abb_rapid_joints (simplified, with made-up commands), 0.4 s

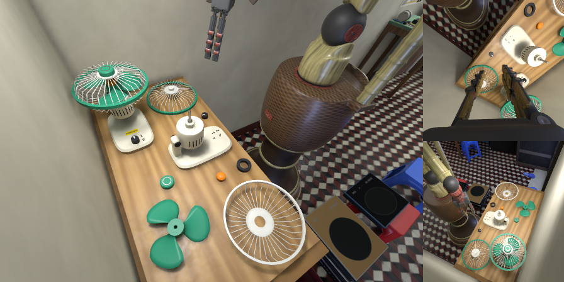R joints 9 -8 19 118 3 43 22, 474 -55 309, 15 2 -99, 54 84 9, 44. Torso joints 266. Camera 690 545 614, -23 -59 -78, -95 30 5
MoveAbsJ [8.6,-7.5,18.6,117.5,3.3,43.0,22.0], v10, fine, tool0;
g_MoveTo 44.2;
Set_torso [266.1];

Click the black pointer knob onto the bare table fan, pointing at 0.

MoveAbsJ [5.4,-14.7,22.4,125.6,-6.4,25.1,13.2], v100, fine, tool0;
